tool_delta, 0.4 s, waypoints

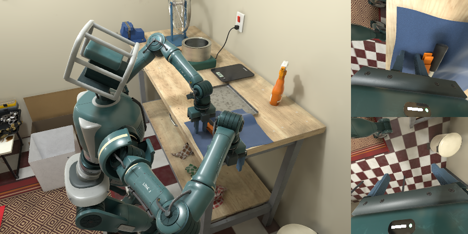R 150 672 575, 0 100 0, 94 0 33, 110. L 102 751 884, 0 100 0, 94 1 34, 26. Base. Camera 1647, -1 61 79, 100 1 0

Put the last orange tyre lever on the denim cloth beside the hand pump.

R500500500 L502518501500500500499
